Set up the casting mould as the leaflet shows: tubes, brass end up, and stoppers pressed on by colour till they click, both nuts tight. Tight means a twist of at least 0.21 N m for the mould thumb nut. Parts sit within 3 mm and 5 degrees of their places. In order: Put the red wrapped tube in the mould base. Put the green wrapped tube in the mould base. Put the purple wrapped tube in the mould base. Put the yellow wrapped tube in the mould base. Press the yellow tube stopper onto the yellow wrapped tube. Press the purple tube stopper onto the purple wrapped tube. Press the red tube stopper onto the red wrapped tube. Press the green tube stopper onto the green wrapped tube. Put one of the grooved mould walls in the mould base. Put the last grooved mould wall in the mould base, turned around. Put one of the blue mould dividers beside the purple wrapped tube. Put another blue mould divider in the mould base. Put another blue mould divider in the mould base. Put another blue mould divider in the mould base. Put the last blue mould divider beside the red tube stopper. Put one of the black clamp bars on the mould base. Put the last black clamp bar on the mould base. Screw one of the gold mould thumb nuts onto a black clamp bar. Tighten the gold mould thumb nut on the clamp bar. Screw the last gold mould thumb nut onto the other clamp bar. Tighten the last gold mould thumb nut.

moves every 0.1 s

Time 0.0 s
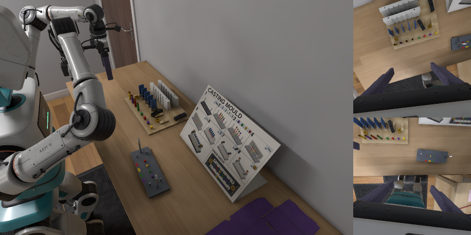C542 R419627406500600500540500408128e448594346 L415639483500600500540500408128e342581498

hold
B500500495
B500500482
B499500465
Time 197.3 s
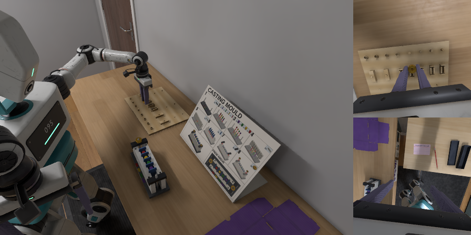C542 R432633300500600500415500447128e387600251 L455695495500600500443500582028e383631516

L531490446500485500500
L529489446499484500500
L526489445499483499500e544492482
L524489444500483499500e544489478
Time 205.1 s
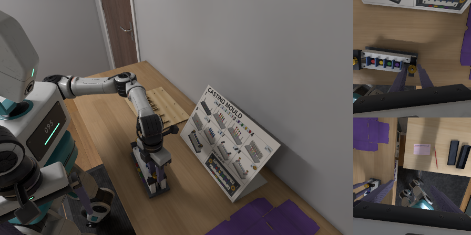C542 R432633300500600500415500447128e387600251 L480683366500600501576500435037e449624434

L500500499499442500500
L500500500499442500500
L500500501500442500500
L500500500500442500500
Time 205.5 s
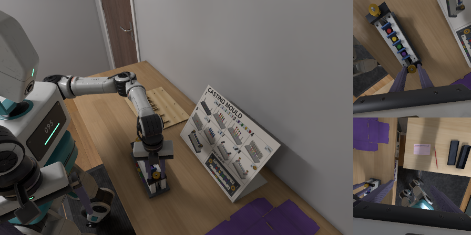C542 R432633300500600500415500447128e387600251 L480683366500600500598500518037e449623434

L500500499500442500500
L500500500500441500500
L500500500500441500500
L500500500500442500500
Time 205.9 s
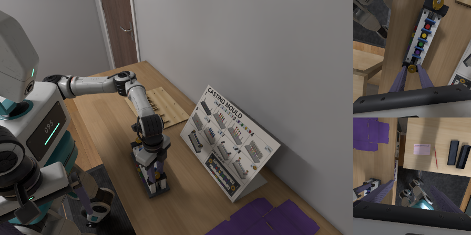C542 R432633300500600500415500447128e387600251 L480683366500600500547500588037e449623434

L500500500500442500500
L500500500500442500500
L500500500500442500500
L500500501500441500500
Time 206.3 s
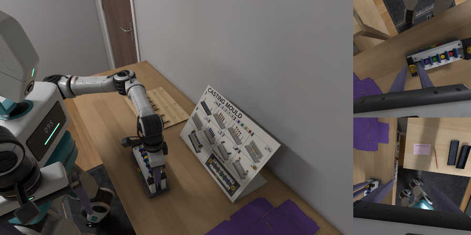C542 R432633300500600500415500447128e387600251 L480683366500600500461500592037e449622434

L500500501500441500500
L500500500500442500500
L500500499501446500487
L500500499501466500500
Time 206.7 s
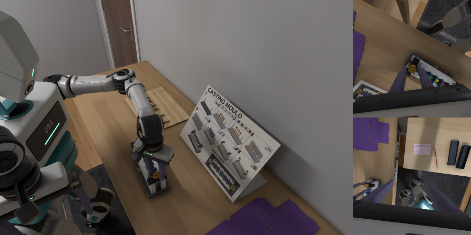C542 R432633300500600500415500447128e387600251 L480683366500600500406500534037e449620434

L500500500
hold
hold
L500500501500500500500
L500500501500500500495
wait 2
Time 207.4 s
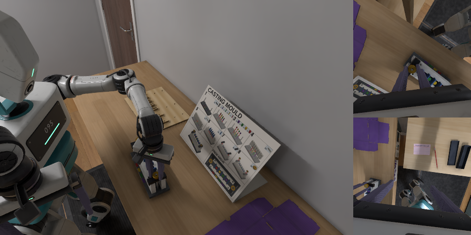C542 R432633300500600500415500447128e387600251 L480683366500600500405500530028e448620434

L500500501500525500500
L500500501500550500500
L500500500500558500500
L500500500500558500500
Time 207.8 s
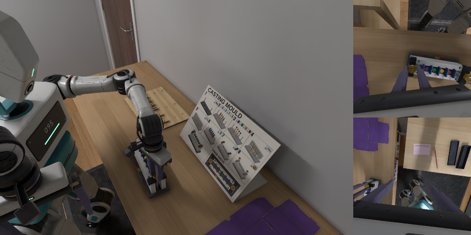C542 R432633300500600500415500447128e387600251 L480683366500600500438500578028e449621434

L500500500500558500500
L500500500500559500500
L500500500500559500500
L500500500500559500500
